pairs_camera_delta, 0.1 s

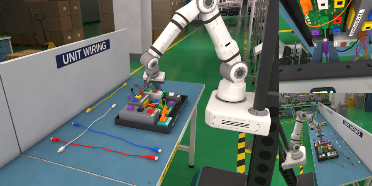R 103 -29 1319, 25 57 78, -92 -11 37, 13. Base. Camera 636, -4 -93 -37

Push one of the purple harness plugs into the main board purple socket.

position x=+54 y=+7 z=+42 rotation rx=+0.1 ry=+0.3 rz=-0.1 grip=-13 | base forward=+0 left=+0 turn_left=+0.0
